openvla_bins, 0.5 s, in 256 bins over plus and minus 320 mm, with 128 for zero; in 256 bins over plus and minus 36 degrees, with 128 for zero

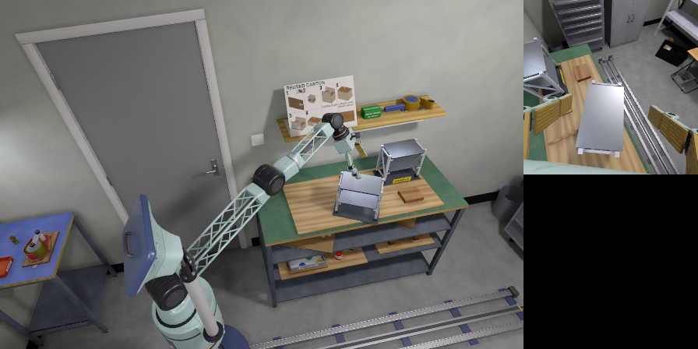R 561 -41 1853, 58 70 42, -35 68 -64, 170. Base. Camera 1678, -8 -73 -68

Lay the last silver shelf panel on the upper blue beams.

done
